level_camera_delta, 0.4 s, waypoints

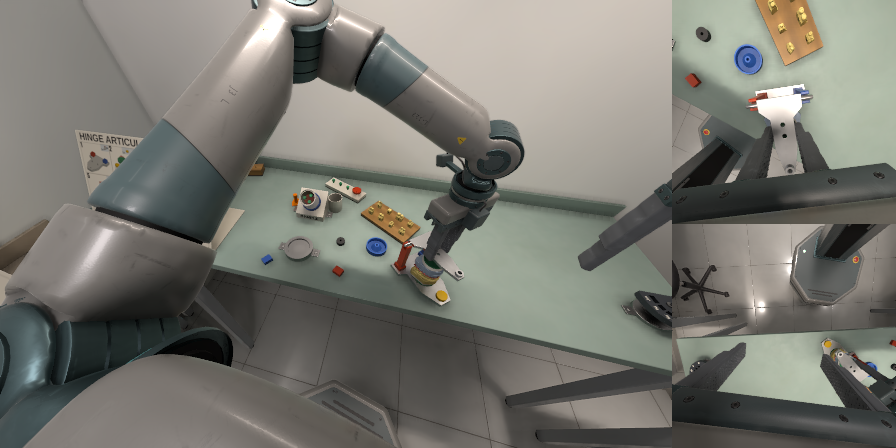R 418 264 148, 0 100 0, -90 0 43, 128. L 240 433 318, 0 100 0, 90 0 43, 37. Base. Head 25 47. Camera 562, 0 73 68, 100 0 0

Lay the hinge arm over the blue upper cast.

R499500500500500500500 L500505501500499501490 B500500500
